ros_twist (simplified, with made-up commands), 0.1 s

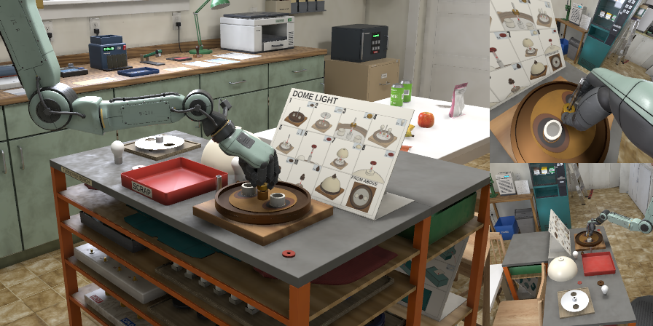R 651 -159 92, 25 23 -94, 67 -74 0, 12, tips 21 34 148, 21 76 150, 8 54 76, -13 51 67. Base. Camera 147 -1456 606, 32 90 -31, 94 -34 -1

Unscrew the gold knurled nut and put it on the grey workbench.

twist: {linear: {x: 0.000, y: 0.000, z: 0.000}, angular: {x: -0.02, y: 0.03, z: 0.94}}
gripper: {position: 0.000}
thumb: {thumb_x: 0.000, thumb_y: 0.000, thumb_z: 0.000}
index: {index_x: 0.000, index_y: 0.000, index_z: 0.000}
middle: {middle_x: 0.000, middle_y: 0.000, middle_z: 0.000}
ring: {ring_x: 0.000, ring_y: 0.000, ring_z: 0.000}
cmd_vel: {linear: {x: 0.000, y: 0.000}, angular: {z: 0.00}}
